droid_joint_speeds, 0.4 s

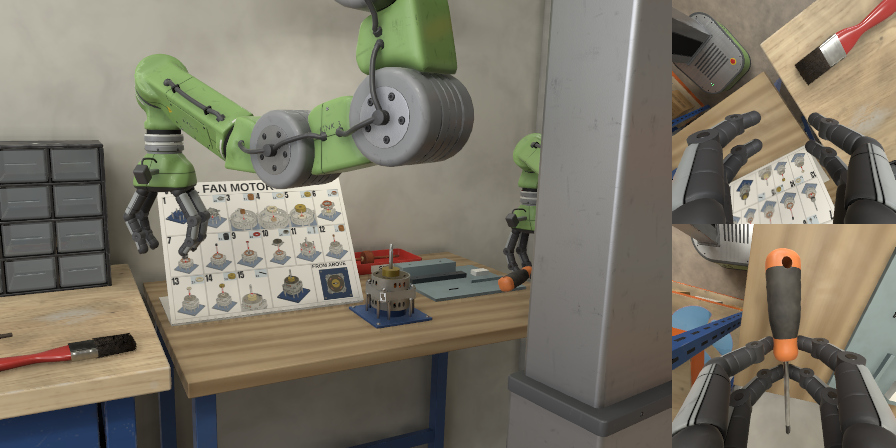R joints 37 -25 73 47 39 -119 -5, 380 -433 82, -3 0 -100, 99 14 -3, 18, tips 18 -16 145, 18 19 145, -18 7 145, -18 -4 144. L joints 17 -12 77 48 121 146 -28, 491 323 205, 0 0 -100, 67 74 0, 52, tips 18 34 147, 18 -34 147, -18 -34 146, -18 34 146. Torso joints 845. Base. Camera -458 600 423, 83 -52 -19, -53 -85 1

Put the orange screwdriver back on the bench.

[0.26, 0.10, -0.02, -0.23, 0.24, 0.05, 0.35, 0.97, 0.000, 0.000, 0.000, 0.000, 0.000, 0.000, 0.000, 0.000, 0.000, 0.000, 0.000, 0.000, 0.00, 0.00, 0.00, 0.00, 0.00, 0.00, 0.00, 0.58, 0.000, 0.000, 0.000, 0.000, 0.000, 0.000, 0.000, 0.000, 0.000, 0.000, 0.000, 0.000, 0.000, 0.000, 0.000, 0.000]
